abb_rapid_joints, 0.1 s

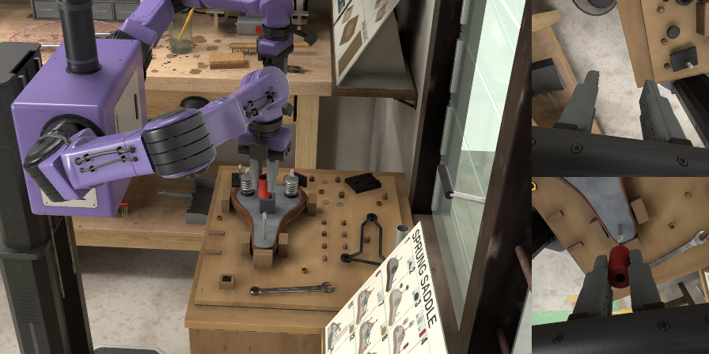R joints 120 29 72 112 85 94 -27, 412 -51 998, 0 -1 -100, 97 -26 0, 22. L joints 153 77 41 119 66 119 -28, 410 349 1037, 0 0 -100, -43 -90 0, 44. Torso joints 722. Base. Camera 495 -1299 1793, -5 85 -53, 100 7 1
T_ROB_R: MoveAbsJ [119.9,29.4,71.7,112.1,84.8,94.2,-27.2], vmax, fine, tool0;
T_ROB_R: g_MoveTo 21.7;
T_ROB_L: MoveAbsJ [152.6,77.1,41.5,118.6,66.4,118.6,-28.5], vmax, fine, tool0;
T_ROB_L: g_MoveTo 44.3;
Set_torso [722.3];
Set_base [0.0,0.0,0.0];

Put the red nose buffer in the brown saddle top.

T_ROB_R: MoveAbsJ [118.0,29.0,70.7,112.4,83.5,92.1,-25.6], vmax, fine, tool0;
T_ROB_R: g_MoveTo 16.7;
T_ROB_L: MoveAbsJ [152.5,77.0,41.5,118.5,66.5,118.6,-28.5], vmax, fine, tool0;
